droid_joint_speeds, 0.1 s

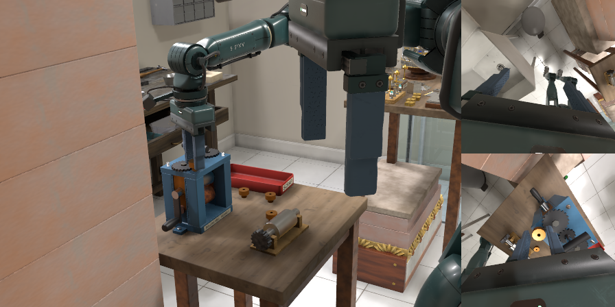R joints 88 44 -94 80 -90 84 -167, 542 -273 165, 1 0 -100, 38 -93 0, 33. L joints -27 132 33 84 127 -92 17, 455 382 414, 0 0 -100, 0 -100 0, 110. Torso joints 418. Base. Camera 577 769 561, -10 -93 -35, -99 12 -4

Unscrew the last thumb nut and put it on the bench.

[0.00, 0.00, 0.00, 0.00, 0.00, 0.00, 0.00, 0.64, 0.00, 0.00, 0.00, 0.00, 0.00, 0.00, 0.00, 0.00, 0.000, 0.000, 0.000, 0.00]
